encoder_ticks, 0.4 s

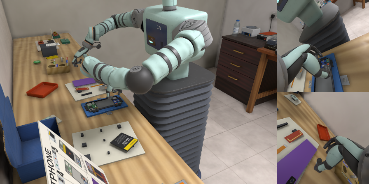R joints 7 79 -15 134 66 -77 76, 389 -329 100, -1 0 -100, 100 0 -1, 25, tips 13 13 91, 14 64 92, 5 37 62. L joints 71 32 -74 96 141 -102 -51, 322 30 64, -3 10 -99, 93 38 1, 20, tips 14 -17 91, 14 -62 92, 6 -37 62. Torso joints 289. Base. Camera 625 878 585, -39 -78 -49, -89 45 -1
2130,2949,1878,3570,2797,1173,2915,25,13,13,91,14,64,92,5,37,62,2861,2411,1202,3142,3653,892,1473,20,14,-17,91,14,-62,92,6,-37,62,289,0,0,2048

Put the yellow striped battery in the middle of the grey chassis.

2128,2949,1879,3569,2797,1175,2914,25,13,13,91,13,65,92,6,37,62,2742,2638,1285,3272,3548,1085,1559,20,13,-17,91,13,-61,92,6,-37,62,289,0,0,2048
